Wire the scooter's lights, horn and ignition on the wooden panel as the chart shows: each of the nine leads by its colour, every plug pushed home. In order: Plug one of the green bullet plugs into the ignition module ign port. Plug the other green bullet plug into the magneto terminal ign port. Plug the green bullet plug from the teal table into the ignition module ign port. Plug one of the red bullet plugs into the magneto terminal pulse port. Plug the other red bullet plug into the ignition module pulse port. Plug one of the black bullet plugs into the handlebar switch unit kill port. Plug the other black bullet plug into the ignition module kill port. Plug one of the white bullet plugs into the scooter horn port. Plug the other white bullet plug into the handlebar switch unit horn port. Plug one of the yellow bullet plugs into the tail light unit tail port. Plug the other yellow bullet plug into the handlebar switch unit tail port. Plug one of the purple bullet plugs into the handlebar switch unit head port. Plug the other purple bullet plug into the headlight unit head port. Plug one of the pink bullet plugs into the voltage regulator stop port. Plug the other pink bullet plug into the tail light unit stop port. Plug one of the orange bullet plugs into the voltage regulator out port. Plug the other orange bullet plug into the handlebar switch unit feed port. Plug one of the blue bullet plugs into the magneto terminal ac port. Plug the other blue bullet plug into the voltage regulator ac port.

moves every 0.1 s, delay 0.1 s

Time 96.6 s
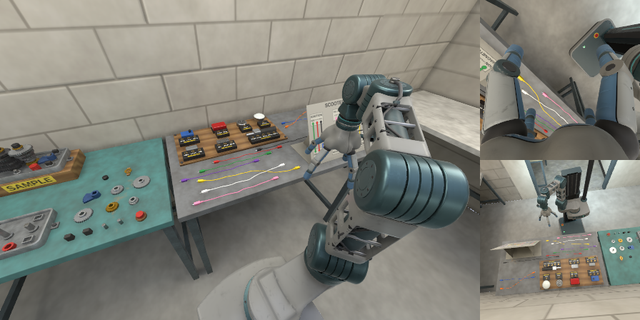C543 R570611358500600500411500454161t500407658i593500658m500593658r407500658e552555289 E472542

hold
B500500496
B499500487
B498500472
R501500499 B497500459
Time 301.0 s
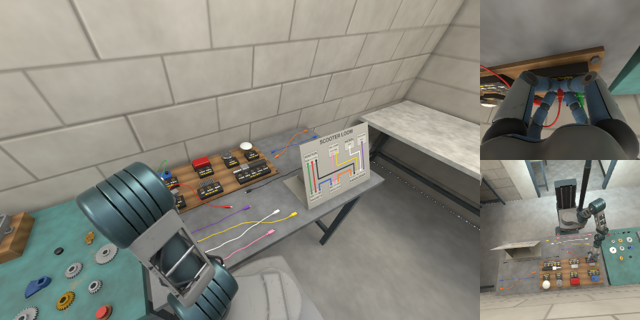C543 R418667359492579561419459542022t500485652i514500652m500526657r473500658e453560287 E472542

R501508499t500474509i525500509
R501507499t500474509i526500509
R501506499t500474508i526500508
R502505499t500474507i526500507m500501500
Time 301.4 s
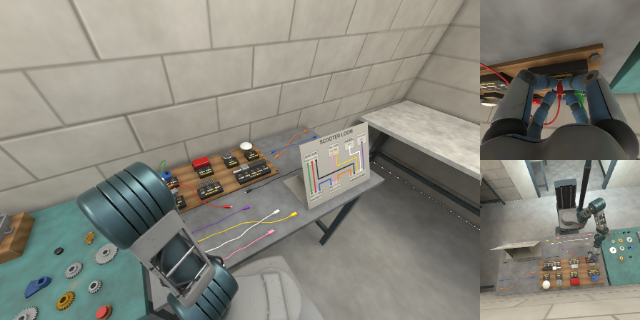C543 R418666359492579561419459542031t500478656i520500655m500528658r474500658e454560287 E472542

R502504498t500476506i525500506m500500499
R502500498t500481505i520500505m500498499
R502497495t500501500i498500500m500493498r506500498
R503493487t500513495i483500494m500486495r513500495
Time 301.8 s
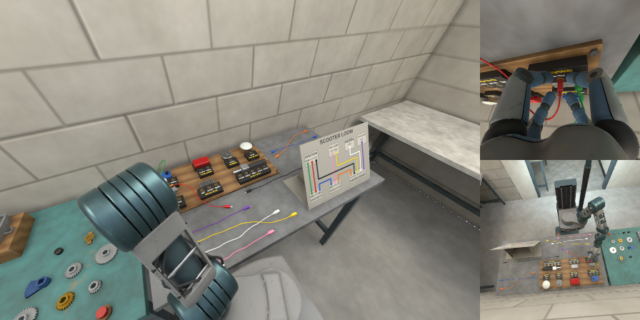C543 R418663359492579561419459543044t500465660i533500659m500528658r474500658e456559285 E472542

R504486478t500523491i471500488m500478490r521500490
R506478470t500504499i498500499m500503501r496500501
R507475466i508500503r489500504
R507473463
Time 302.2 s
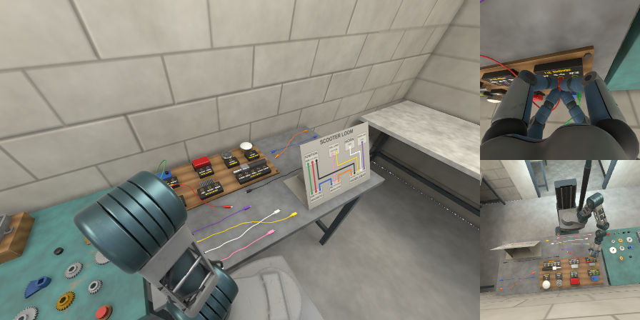C543 R420657349492580560419460542017t500480655i516500654m500516654r485500653e465556273 E472542

R506475465
R504485479
R501495494
hold
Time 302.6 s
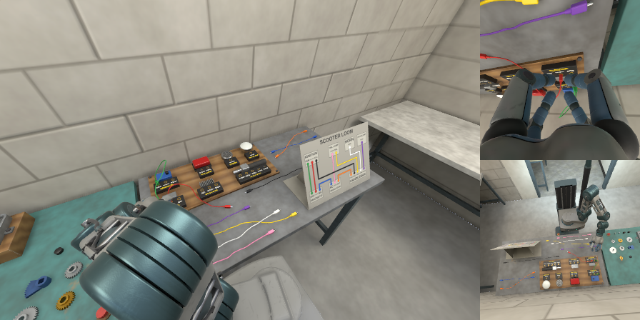C543 R422649337492579560419460542031t500475657i525500657m500525657r475500657e473555265 E472542

hold
R503494501498496495500t500494500i506500500m500507500r494500500
R506489504495492489500
R512487507493489485500t500495500
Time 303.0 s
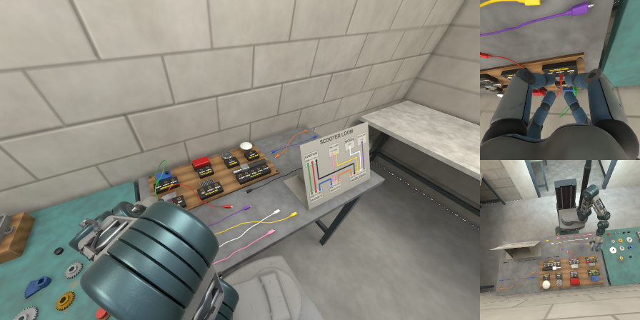C543 R423647338494581558415465540037t500472657i528500657m500528657r472500657e474555266 E472542

R518489510492487483500
R524492513490485482500
R529494515489485483500
R534497517489485484500
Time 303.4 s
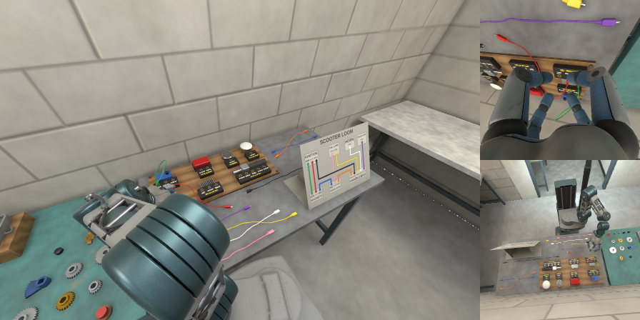C543 R432643342504588547403492525044t500469657i531500657m500532657r469500657e476555270 E472542

R536499518489484484500
R538503520488484485500e497500516
R539506521487484486500
R540508520487483487500
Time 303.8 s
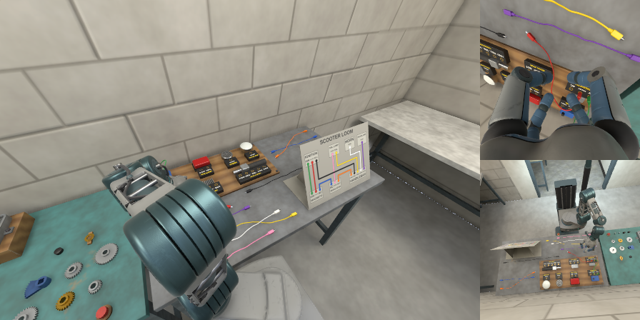C543 R448643349515593533401515501044t500469657i531500657m500532657r469500657e476555276 E472542

R539511520487483487500
R538514519486483488500
R535517518485483489500
R532521516485483490500
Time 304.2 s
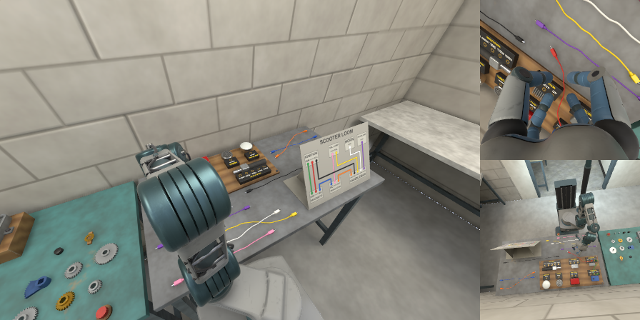C543 R464648357525595519409529472044t500469657i531500657m500532657r469500657e475555290 E472542

R528524514484483491500
R522526511484483492500
R516527509485484493500
R510526506489488495500
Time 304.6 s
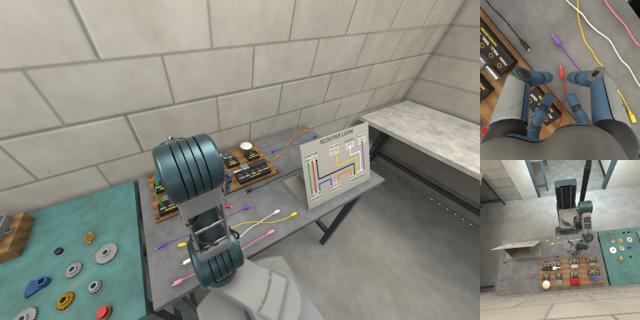C543 R476659362534594503423530443044t500469657i531500657m500532657r469500657e471557307 E472542

R505523503493492497500
R502514501
R500505500499499500500
hold
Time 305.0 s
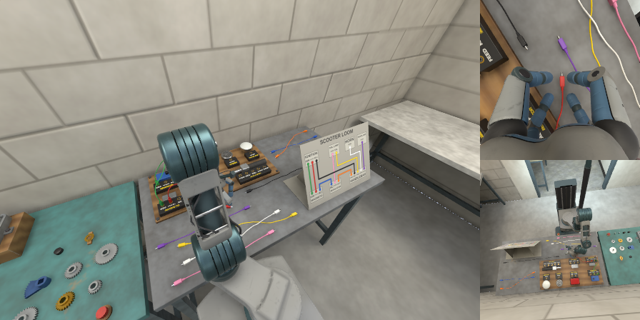C543 R478667363538593498431527433044t500469657i531500657m500532657r469500657e469559314 E472542

R500499500
R501500500t500505500i496500500m500496500r504500500
R503505498
R505511497500499500500t500505500i496500500m500496500r504500500
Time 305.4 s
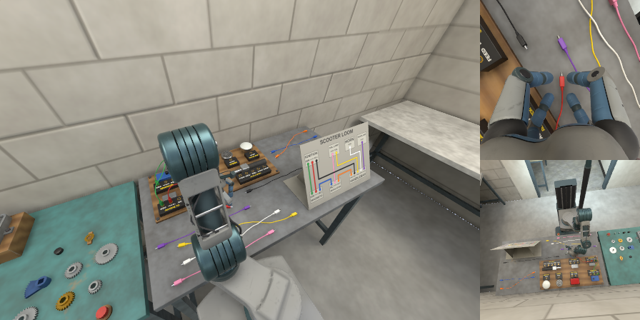C543 R478667363537593498430527433038t500472657i529500657m500529657r471500657e469559315 E472542

R506514497500498500500i497500500m500496500r503500500
R506514497t500503499i496500499m500496499r504500499
R504512497500499500500t500501500i499500500m500498500r502500500
R501509499t500503499i496500499m500497499r503500499
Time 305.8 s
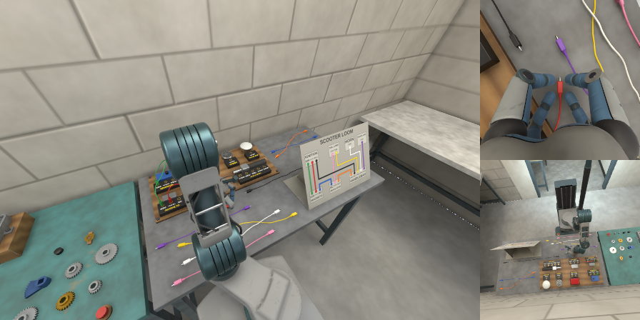C543 R480673361538593498432527432031t500476657i525500657m500526657r475500657e469560317 E472542

R500506500t500499501i501500501m500501501r499500501
R500503500i501500501m500500501r499500501
R500502500m500501501
Rt500505500i495500500m500491501r509500501
hold
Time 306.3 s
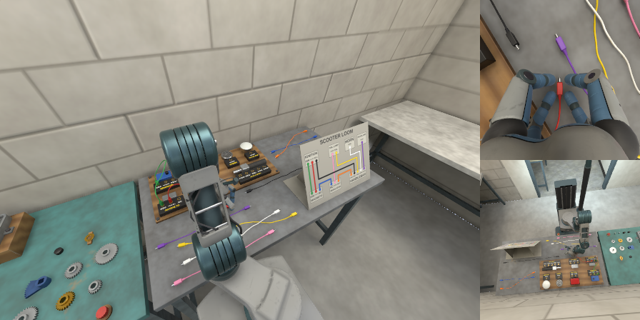C543 R480674361537593499432527432030t500475658i525500658m500524657r476500657e469560318 E472542

Rt500506500m500496501r504500501
Rt500505500i495500500m500502500r498500500
Rt500504500i495500500
Rt500501500i499500500m500497499r503500499
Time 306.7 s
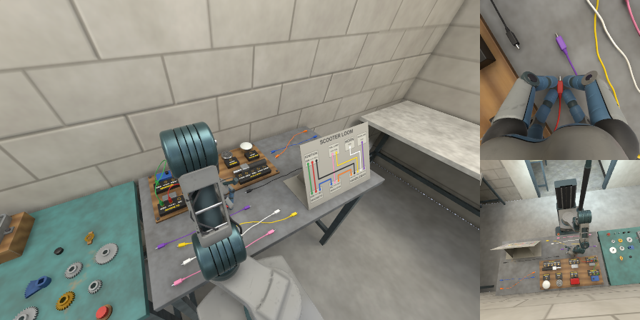C543 R480674361537593499432526432018t500482658i519500657m500519658r481500658e469560318 E472542

Rt500502498i497500498m500493498r507500498
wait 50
R501502500
R501503500
hold
R501504500
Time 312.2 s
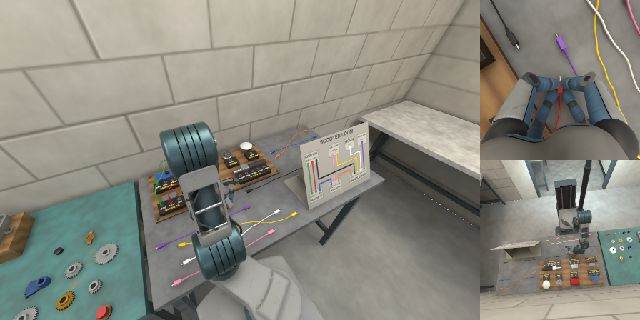C543 R480675362537593499432526432014t500485656i516500656m500518657r482500657e469560318 E472542

R501505500
R501504500
R501501500
R500495500
R499487499
R497479499500500500500
R495476500
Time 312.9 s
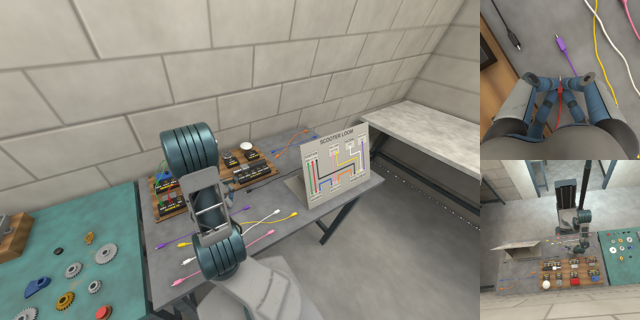C543 R480671361537593499432526432015t500485656i516500656m500519658r481500658e470559314 E472542

R496481501e500497488
R497491501
hold
R500500500
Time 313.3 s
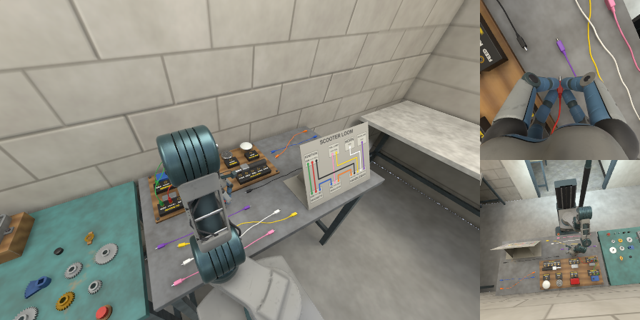C543 R478665361537593499432526432015t500485656i516500656m500519658r481500658e470558312 E472542

hold
hold
hold
hold
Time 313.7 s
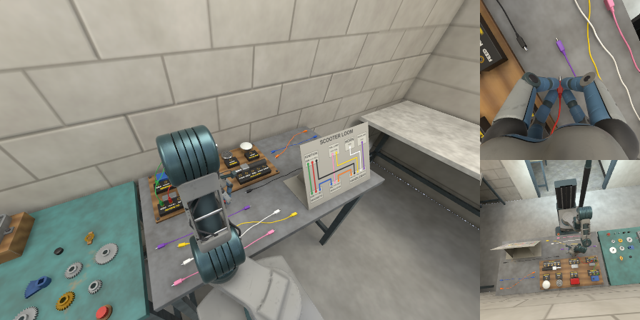C543 R478665361537593499432526432015t500485656i516500656m500519658r481500658e470558311 E472542

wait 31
R497485504503500504500
R492471508505501508500
R483463517508501513500
R473465527510501517500
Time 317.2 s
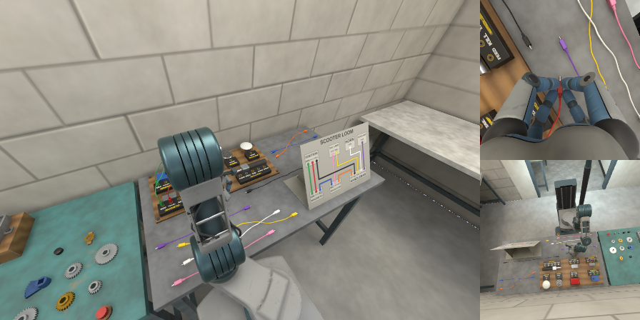C543 R476657364530595503429525434015t500485656i516500656m500519658r481500658e475556304 E472542

R466469534510501518500
R463474536508500517500
R459479538507499517500
R457483538506499516500
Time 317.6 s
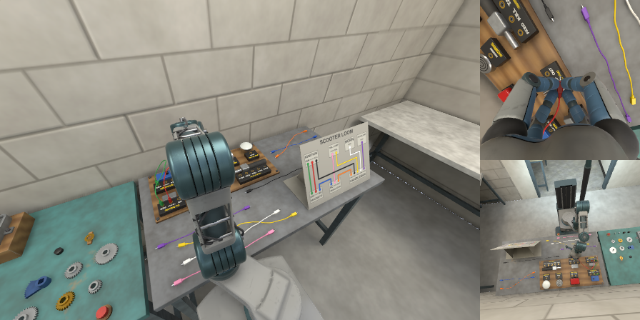C543 R461644378506598516424515437015t500485656i516500656m500519658r481500658e478555304 E472542

R456486537506499516500
R454488536505499516500
R451491535504499516500
R449494532503499517500
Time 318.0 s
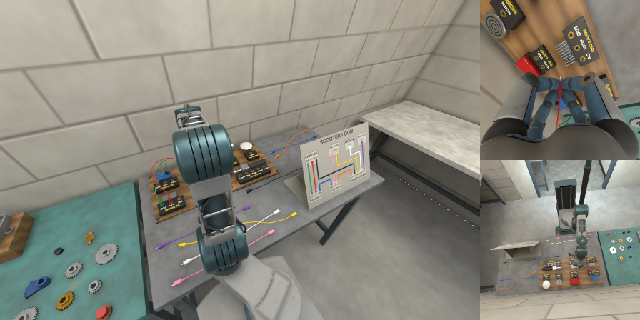C543 R441638394485596524423504436015t500485656i515500656m500519658r481500658e476557315 E472542

R446498525501499518500
R445502517500498519500
R447512502497498520500
R451522487494499520500
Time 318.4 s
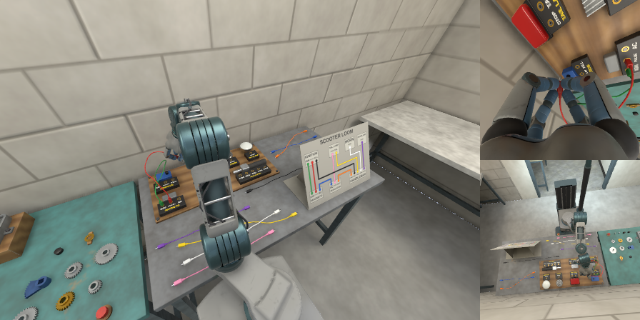C543 R418638403462589524425486435015t500485656i515500656m500519658r481500658e474561327 E472542

R462534478491501517500
R474542475490501514500e491512514
R486541482492501509500
R494533490495501505500
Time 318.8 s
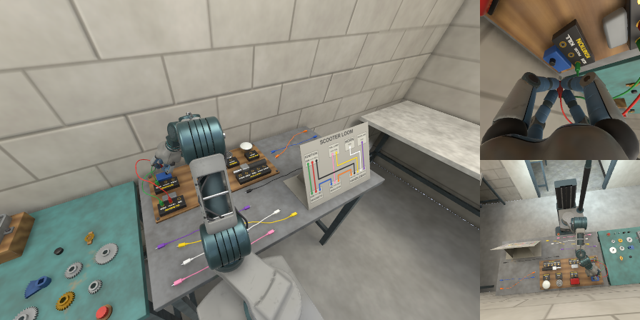C543 R404651395443581514431462439015t500485656i515500656m500519658r481500658e471566332 E472542

R499520496497501502500
hold
hold
hold
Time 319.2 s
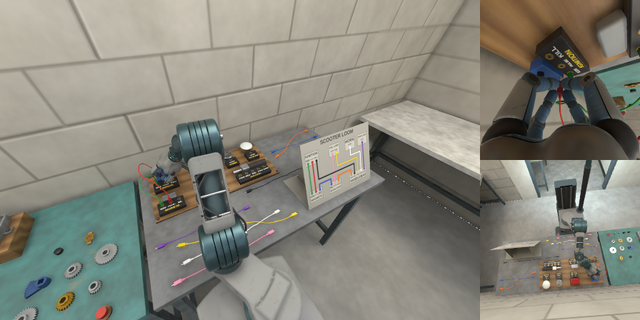C543 R403658393441580512431458441015t500485656i515500656m500519658r481500658e470567335 E472542

hold
hold
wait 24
R501507499
R502513498
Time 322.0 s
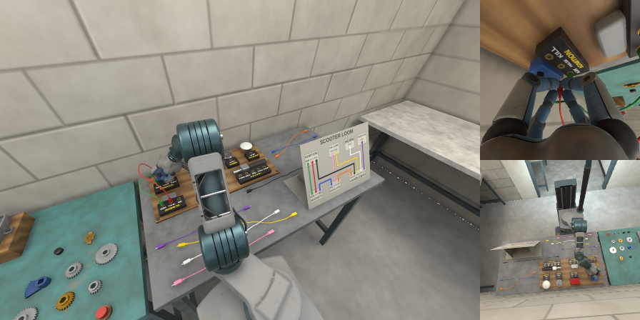C543 R403658393441580512431458441015t500485656i515500656m500519658r481500658e470568335 E472542

R502514499
R501510499
R499506500
R497503501
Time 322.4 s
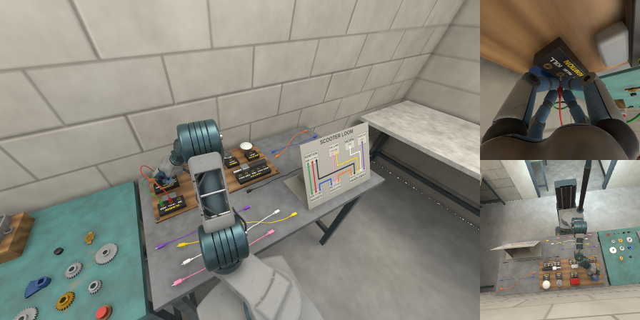C543 R403664392441580512431458441015t500485656i515500656m500519658r481500658e469569337 E472542

R497502500
R500502500
R503501499
R506500499
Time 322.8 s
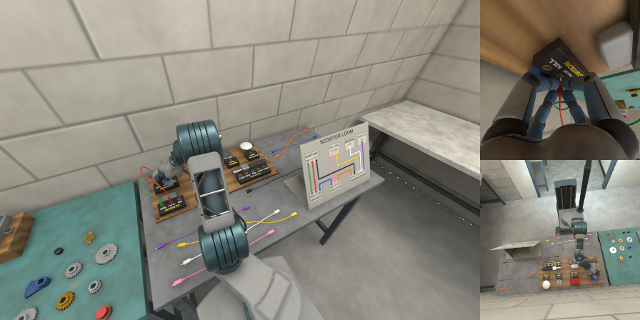C543 R403664393441580512431458441015t500485656i515500656m500519658r481500658e469569337 E472542

R507500499
R507500499
R506501499
R506501499
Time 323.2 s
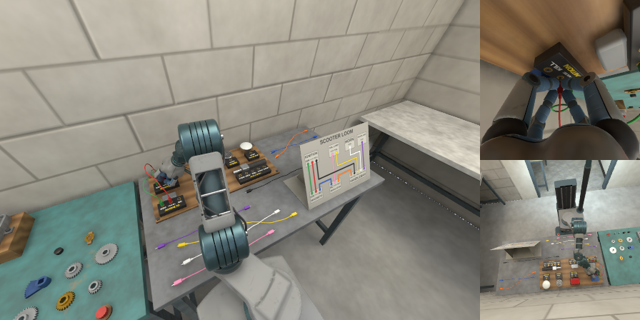C543 R405664392441580512431458441015t500485656i515500656m500519658r481500658e471568337 E472542

R506501499
R506501499
hold
R501501500
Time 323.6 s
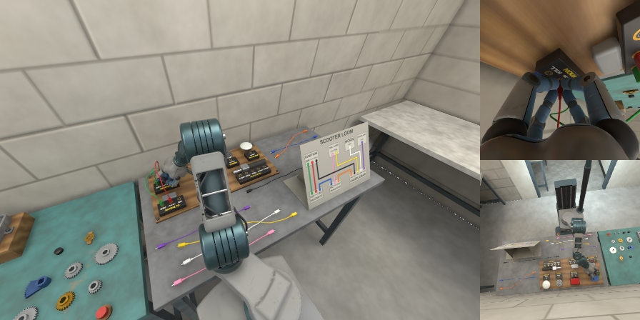C543 R408664392441580512431458441015t500485656i515500656m500519658r481500658e472568336 E472542

hold
hold
hold
hold
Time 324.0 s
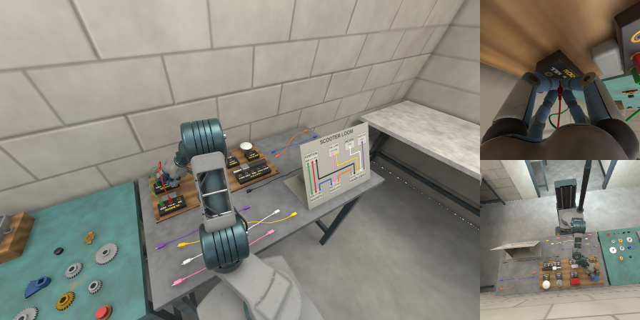C543 R408664392441580512431458441015t500485656i515500656m500519658r481500658e472568336 E472542

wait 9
Rt500502500i497500499m500491496r510500496
Rt500509495i486500492m500479489r521500489
Rt500517490i475500483m500468479r532500479
R499502500t500516490i476500483m500466477r534500477
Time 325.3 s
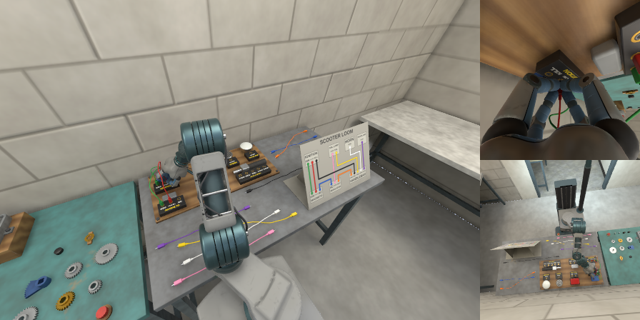C543 R408664392441580512431458441008t500490653i509500652m500518657r483500657e472568336 E472542

R499503500t500509495i486500491m500473484r527500484
R499505500t500502499i495500497m500482490r518500490
R500508500t500496502i504500502m500491496r509500496
R500511500t500493503i508500503m500495498r504500498
